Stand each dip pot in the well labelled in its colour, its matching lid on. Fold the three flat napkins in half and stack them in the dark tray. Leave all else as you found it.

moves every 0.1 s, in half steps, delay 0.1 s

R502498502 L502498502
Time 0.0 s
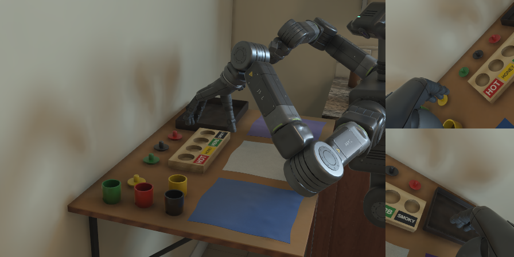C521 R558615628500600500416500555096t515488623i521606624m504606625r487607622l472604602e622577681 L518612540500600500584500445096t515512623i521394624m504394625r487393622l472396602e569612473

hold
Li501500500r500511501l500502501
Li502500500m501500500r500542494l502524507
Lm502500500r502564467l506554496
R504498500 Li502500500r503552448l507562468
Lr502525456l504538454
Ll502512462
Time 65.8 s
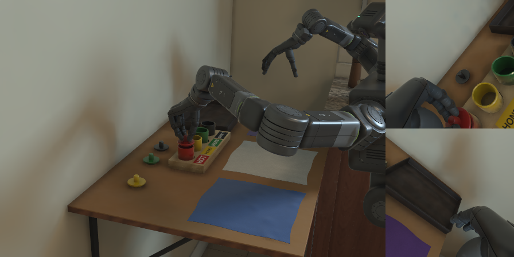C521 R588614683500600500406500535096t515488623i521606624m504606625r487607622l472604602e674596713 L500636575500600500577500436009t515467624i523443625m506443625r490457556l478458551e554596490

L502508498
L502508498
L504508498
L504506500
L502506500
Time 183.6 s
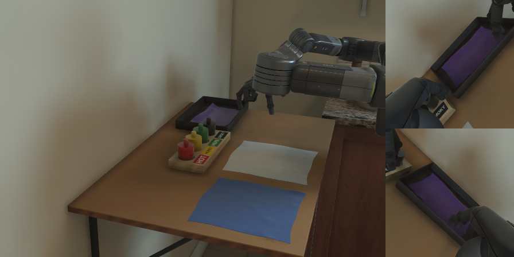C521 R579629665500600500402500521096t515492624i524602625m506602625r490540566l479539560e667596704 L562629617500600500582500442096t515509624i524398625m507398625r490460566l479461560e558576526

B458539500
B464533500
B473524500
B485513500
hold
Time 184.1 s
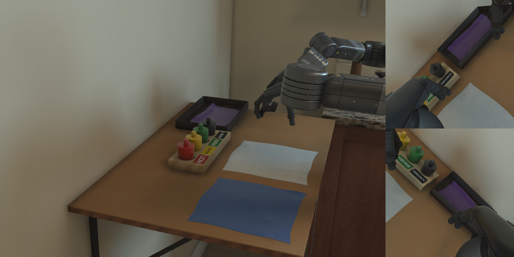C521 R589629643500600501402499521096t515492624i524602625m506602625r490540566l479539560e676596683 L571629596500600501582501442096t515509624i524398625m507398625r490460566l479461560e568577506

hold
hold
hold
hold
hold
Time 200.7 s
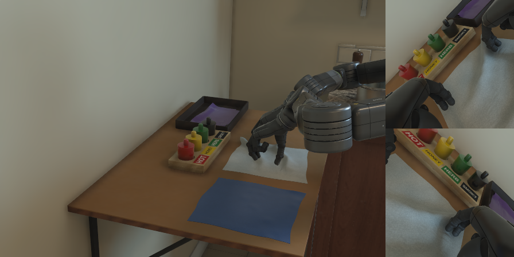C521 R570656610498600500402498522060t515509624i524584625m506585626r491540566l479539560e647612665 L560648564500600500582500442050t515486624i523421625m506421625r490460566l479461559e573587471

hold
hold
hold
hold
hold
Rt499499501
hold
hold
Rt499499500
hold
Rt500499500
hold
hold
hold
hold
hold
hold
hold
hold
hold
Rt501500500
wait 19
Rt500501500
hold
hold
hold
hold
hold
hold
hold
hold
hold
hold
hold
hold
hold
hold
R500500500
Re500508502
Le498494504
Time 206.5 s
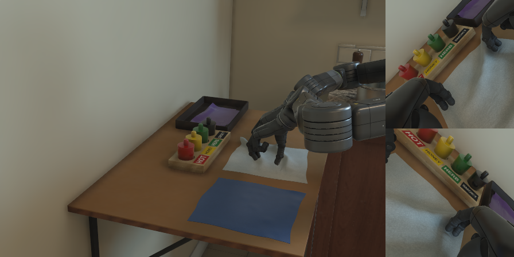C521 R570656610499600500402499521061t515509624i524584625m506585626r491540566l479539560e647612665 L560648564500600500582500442050t515486624i523421625m506421625r490460566l479461559e573588471

hold
hold
hold
Rt501502500
hold
hold
hold
hold
Rt501503500
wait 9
Rt501504501
hold
hold
hold
hold
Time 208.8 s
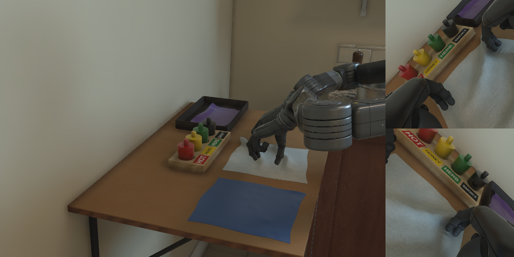C521 R570656610499600500402499521060t515509624i524584625m506585626r491540566l479539560e647612665 L560648564500600500582500442050t515486624i523421625m506421625r490460566l479461559e573587472

Rt501503500
Rt501503499
hold
hold
hold
hold
hold
hold
Rt501504500
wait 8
Rt502504501
hold
hold
hold
hold
Rt500505500i500495500m500495500
Rt500504500
Ri500495500m500495500
hold
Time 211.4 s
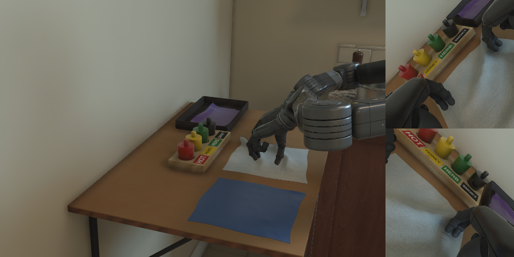C521 R570656610499600500402499521056t515510625i524580625m506580626r491540566l479539560e647612665 L560648564500600500582500442050t515486624i523421625m506421625r490460566l479461559e573587472

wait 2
Rt501506499i500497500m500496499r499500499l500500499
Rt500500499i500500501m500499500r499500500l500499500
Rt500504500i500501500
Rt500508500i500496500m500497500
Rt501519498i499490498m500491498r500501498l501501498
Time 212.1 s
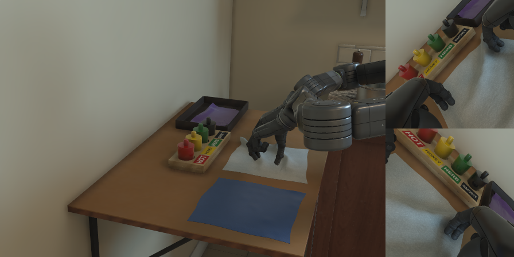C521 R570656610499600500402499521052t515510624i524577626m506577625r490540566l478539560e647612665 L560648564500600500582500442050t515486624i523421625m506421625r490460566l479461559e573587472

Rt502530494i499485497m500486496r500500497l501500497
R500500502t502529494i499486497m500487496l501501497
Rt499495501i501503501m500503501r500500502l500500502
Rt499483504i501511502m500510503r500500502l500500502
R502496500t499482504i501511502
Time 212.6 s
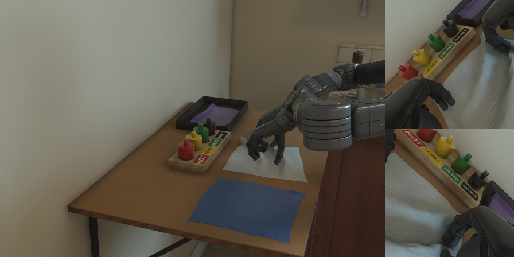C521 R569656610498600500402498521026t515528623i524569625m506570624r490540565l479539559e647612665 L560648564500600500582500442050t515486624i523421625m506421625r490460566l479461559e573587471

Rr500500501l500500501
Rt500494501
Rt500497501i500499500m500498500
R502500500
Rt500501500i500498500m500499500
R502500500t500503500i500499500
Rt501511498i499496499m500496499r500501498l501500498
R500500500t500501500i499500500m501500500r500501500l501500500
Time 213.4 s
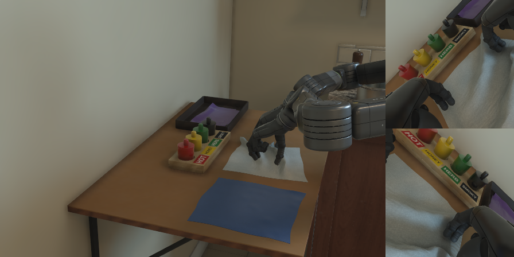C521 R570656610498600500402498521034t515523624i524571625m506572625r490540566l479539560e647612665 L560648564500600500582500442050t515486624i523421625m506421625r490460566l479461559e573587471

Rt501509498i499496499m500496499r500500499l500500499
Rt499497501i501501501m500500501r500500501l500500501
Rt500502500i501500500m500499500
Rt499496501i501501501m500501501
Rt500495500
Rt500495501
Rt500495501
Rt500496501
Rt500499500i500498500m500499500
R502500500t500505499i499496499m500497499r500500499l500500499
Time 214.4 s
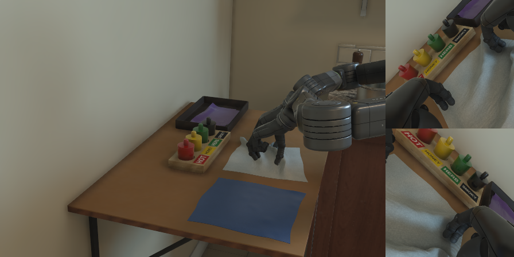C521 R569656610498600500402498521031t515525624i524570626m506570625r490540566l479539560e646612665 L560648564500600500582500442050t515486624i523421625m506421625r490460566l479461559e573587471

R500500502t500502500i500496500m500496500r500499500l501500500
R498500502t500508499i499496499m500496499r500500499l500500499
R496500502t500500501i500499500m500500501r500500501l500500501
R494500502t500501500m500499500
R494500502t501510498i500496499m500496499r500500499l500500499
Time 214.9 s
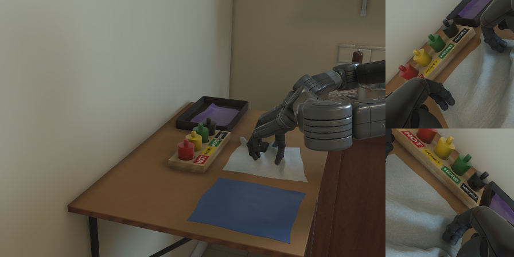C521 R569656610499600500402498521026t515525625i523566625m506567625r490540566l478539560e646612665 L560648564500600500582500442050t515486624i523421625m506421625r490460566l479461559e573587471

R494500502t500503500i500500501m500498500r500500499l501500500
Rt500501500i500497501m500496501r500501500
R496500502i500498501m500497501r500500501
R496500502i500494500m500495500
Rt501509498i500495498m500496498
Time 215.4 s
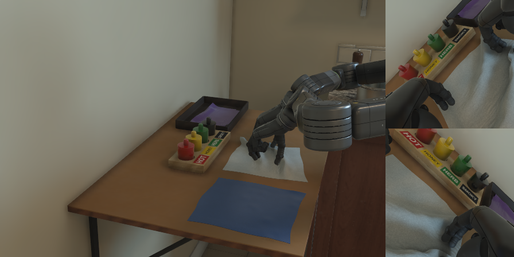C521 R567656610498600500402498521020t515526624i523562626m506561626r490540566l479539560e646612664 L560648564500600500582500442050t515486624i523421625m506421625r490460566l479461559e573587471

R498500502t502523494i499490497m500492496r500500497l500500498
R496500502t503535487i498486494m499487493l500500497
R496498502t499498501i501499501m500498501r500500501l500500501
R496498502t499488504i501505502m500501503r500500502l500500502
Rt499499501i500501500m500501501r500500501l500500501
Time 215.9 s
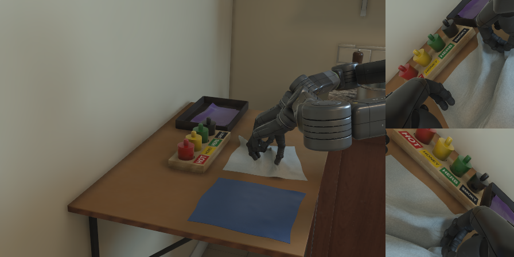C521 R566656611498600500402498521003t516538623i524556625m506555624r490540566l479539560e645612664 L560648564500600500582500442050t515486624i523421625m506421625r490460566l479461559e573587471

Rt502518494i498492497m500493497r500500497l500500498
Rt504531486i497484494m499487493
R502498500t503525487r500500497l501500497
Rt503524488m499488494r500500497
Rt503516491i497488495l501501498
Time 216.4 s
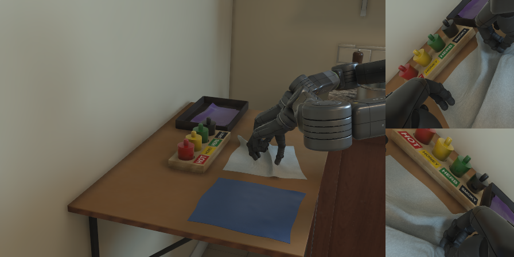C521 R566656611498600500402498521000t516551619i524552624m504547621r490540562l479539556e645612664 L560648564500600500582500442050t515486624i523421625m506421625r490460566l479461559e573587471

Rr500500497l501501498
Rt500488505i500501501m503508505r500500505l500500504
Rt500491506i500498501m503506506
R502496500
R502492500t499496504i500495500m501501503
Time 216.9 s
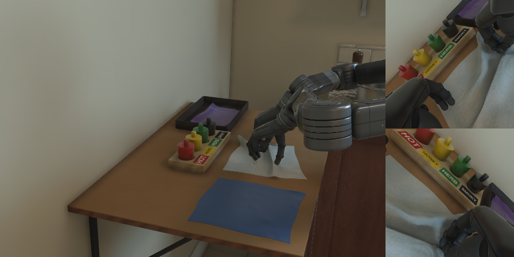C521 R566656611498600500402498521000t516548622i525554626m506548624r490540566l479539560e645612664 L560648564500600500582500442050t515486624i523421625m506421625r490460566l479461559e573587471

R502488500t499498502i499493498m501499501
R504484498t498499502
R504480498t499503498i497492497m500498499r500500499l500500499
R506478496t500516492i495486495m499493496r500500497l500500497
Rt502529484i492479491m498486491
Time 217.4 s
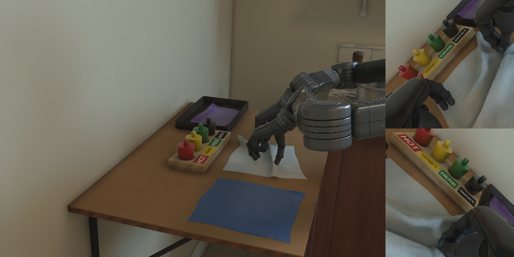C521 R566653610498600500402498521000t517548623i526553626m506546624r490540565l479539559e645610664 L560648564500600500582500442050t515486624i523421625m506421625r490460566l479461559e573587471

Rt502530484i492478490m498485491r500500497l501500497
Rr500500497l501501498
Ri492482491m498488492r500500497l501501498
Rt500490502i498502500m501511504r500501498l500501499
Rt499490502i500502501m501512505r500501501l500499501
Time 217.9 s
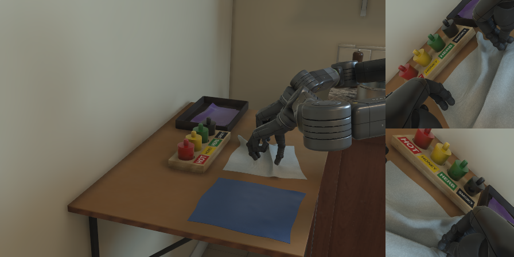C521 R566652610498600500402498521000t515552622i525549625m505540620r490540561l479540555e644610664 L560648564500600500582500442050t515486624i523421625m506421625r490460566l479461559e573587471

Rm500511505r500500503l500499503
Rt498494501i500498500m500509505
Rl500500501
Rm499509505
Rt497494501i500499500
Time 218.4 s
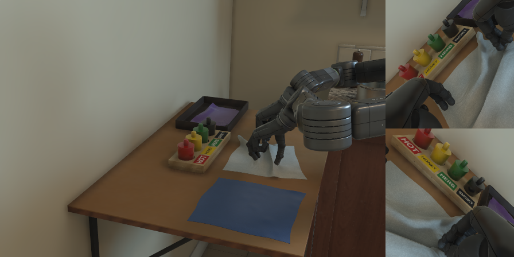C521 R566652610498600500402498521000t515551621i526551626m505540620r491540564l479539557e644610664 L560648564500600500582500442050t515486624i523421625m506421625r490460566l479461559e573587471

Rm499509506
hold
Rt497495501i501500500m498509506r499501499l500500499
R506496500500500502500t497493501i501502501m498511506
R510496497t496491501i502504500m498512506r500500501l500500501
R512498497500500504500t496483502i500509501m497517506r500500502
R512498495502500504500t496485503i502510502m498516506l500500502
R512498497502500506500t496483503i501512503m499515505r500500502
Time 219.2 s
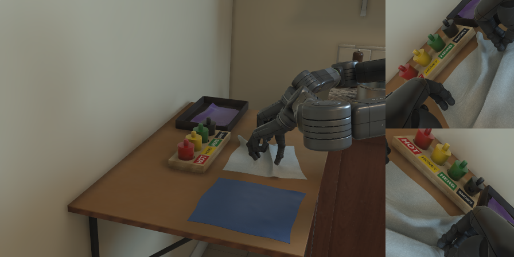C521 R568652610497600500402496521000t515544620i526553627m503549623r490541564l478539558e645611665 L560648564500600500582500442050t515486624i523421625m506421625r490460566l479461559e573587471

R512496497t499494501i501508501m501506501
R512498497500500504500t500493501i499504499m501508500l501500501
R512498495500500504500t501499501m501503500
R510502495500500504500t501495501i499506498m501506500
R508504496500498504500t502500501i499504499m501501500
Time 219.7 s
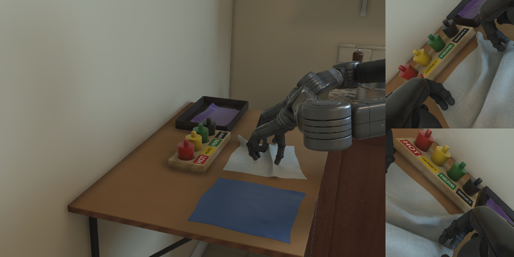C521 R570652609493600502403493521015t512531623i526560627m504562626r490540566l479539559e647611665 L560648564500600500582500442050t515486624i523421625m506421625r490460566l479461559e573587471

R506506498t501494501i499507500m501506500
R504508500t501499501i499502500m501501500
R500508500t501494500i499506499m501507499
R498508502t501500500i499500499m501500499
R498506500t501495500i499505499m501505499
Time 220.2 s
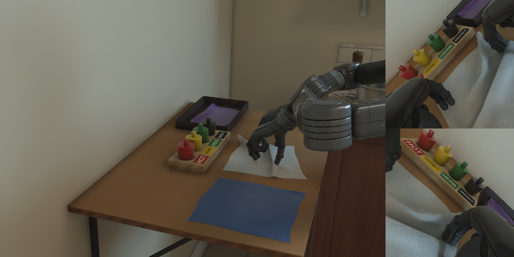C521 R570654608492600502402492521027t514526624i524568626m505568625r490540566l479539560e647613665 L560648564500600500582500442050t515486624i523421625m506421625r490460566l479461559e573587471

R500506500t501491500i500509500m501509500
Rt500485500i500515500m500515500
Rt500487500i500513500m500513500
R502498500
Rm500503500
